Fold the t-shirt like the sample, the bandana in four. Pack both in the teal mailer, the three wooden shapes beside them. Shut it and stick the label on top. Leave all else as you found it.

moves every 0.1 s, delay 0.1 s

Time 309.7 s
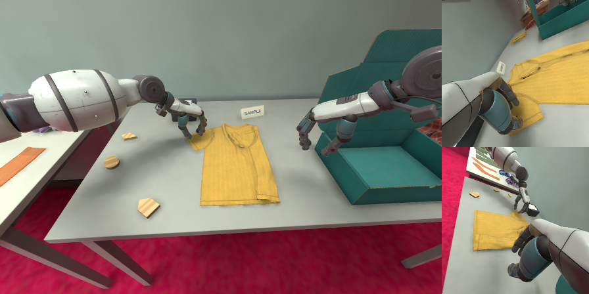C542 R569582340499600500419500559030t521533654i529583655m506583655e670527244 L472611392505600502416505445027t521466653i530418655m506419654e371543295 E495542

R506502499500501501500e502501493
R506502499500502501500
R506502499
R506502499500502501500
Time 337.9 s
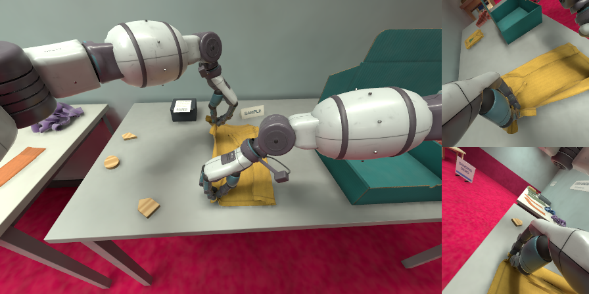C542 R497613322485599499401485496000t523552651i532568654m507565652e637532300 L498593391463593496408462491000t522447651i529431654m506434652e414526318 E495542

R506496499500501506500m500496498 L526500498500507508500
R507497500500501507500 L525502499500508508500
R507498499500500507500 L524504499500508508500
R507499500500500507500 L524506499500508508500
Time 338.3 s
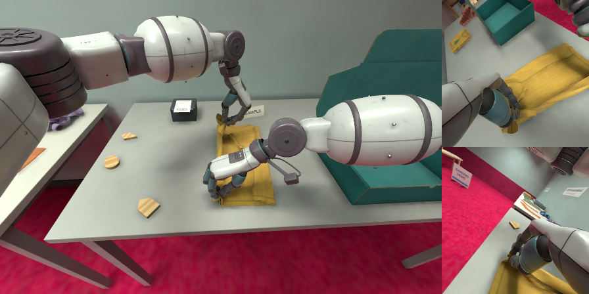C542 R499612322478597499403478497000t523552651i532568654m506565652e642536296 L507593391454589500411454499000t522447651i529431654m506434652e425525321 E495542

R507499500499501506500 L523507499501508508500e534497504
R507500500499501506500 L522508498501508507500e532497503
R507501499500500506500 L520509498501508507500
R506501500500500507500 L519511499501508507500
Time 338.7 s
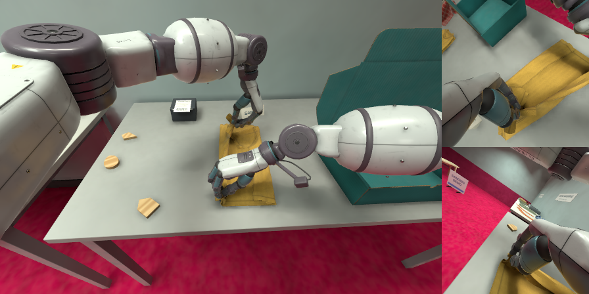C542 R502611322468595499405468498000t523552651i532568654m506565652e648543288 L517596390444583507418444510000t522447651i529431654m506434652e442524323 E495542

R506502500500501507500 L517514499501508508500
R506503500500501507500 L515515499502508508500e524513501
R505504499500500506500 L514516498502508507500e520519501
R504505499500500506500 L512517498502507507500e517523500
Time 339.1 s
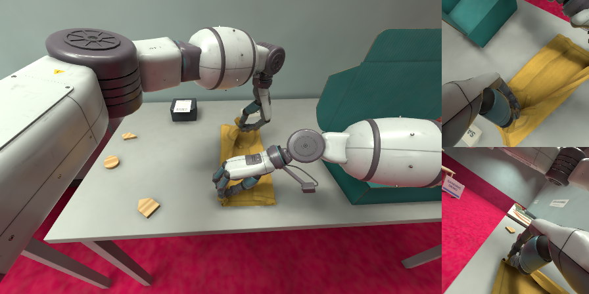C542 R504612322459591499409459499000t523552651i532568654m506565652e651549282 L523601390437576515426435518000t522447651i530431654m506434652e453529324 E495542

R504504500500501506500 L509517499502508506500e514522500
R504505500500501506500 L507519499502508504500e507526500
R503505500500501505500 L504517499501507502500e502523500
R501506500 L502515499500506501500e499518499
